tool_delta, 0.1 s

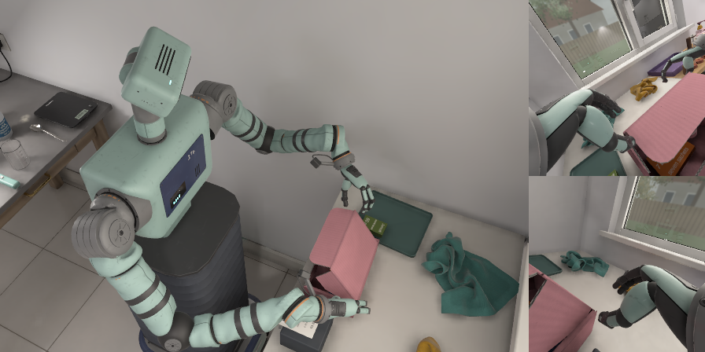R 191 1115 544, 34 82 46, 93 -23 -28, 45, tips 13 11 104, 18 69 105, 3 68 105. L 224 1038 799, -3 90 -44, -75 27 60, 45, tips 12 -10 104, 18 -68 105, 3 -68 105. Base. Camera 1251, -2 75 66, 100 3 0

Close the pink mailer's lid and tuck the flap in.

R495513512503503516501t500500500i500500500m500500500 L542493510497500494501t500500500i500500500m500500500 B500500500
